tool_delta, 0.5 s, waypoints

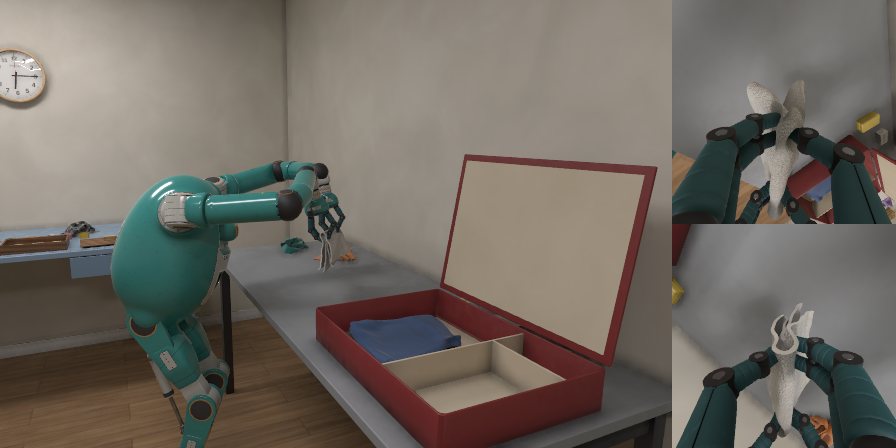R -39 381 1777, 28 96 4, -94 26 22, 7, tips 0 -11 143, 12 13 145, -12 12 146. L -7 380 1897, 25 95 -17, 93 -29 -22, 4, tips 0 11 143, 12 -10 145, -12 -10 145. Base. Camera 608, 0 18 98, 100 0 0

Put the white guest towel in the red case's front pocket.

R542441493514479441493t500520489i500482493m500482492 L444501488473523446496t500480489i500517492m500516493 B500500500
